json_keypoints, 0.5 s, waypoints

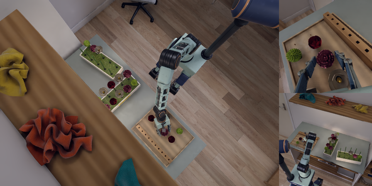R 582 281 47, 25 52 -82, 91 -42 0, 70. Base. Camera 647 80 1260, -13 -12 -98, -66 75 0
{"arm": {"points": [552.5, 218.0, 144.4, 541.3, 299.8, 46.4, 622.8, 261.9, 46.7]}, "base": [0.0, 0.0, 0.000]}

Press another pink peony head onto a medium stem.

{"arm": {"points": [552.4, 217.9, 144.5, 552.2, 294.5, 46.4, 612.0, 266.7, 46.7]}, "base": [0.0, 0.0, -0.001]}
